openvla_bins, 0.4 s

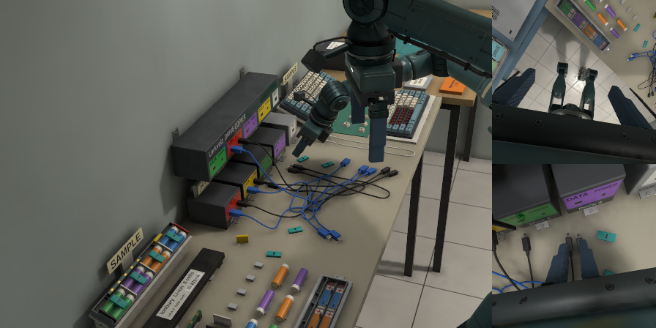R 146 -38 1666, -38 64 67, 47 -49 74, 17. L 182 -46 911, 7 85 52, -6 -52 85, 110. Base. Camera 915, -7 -85 -52

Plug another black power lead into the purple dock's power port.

132 134 135 128 128 128 39 128 128 128 128 128 128 255 128 128 128
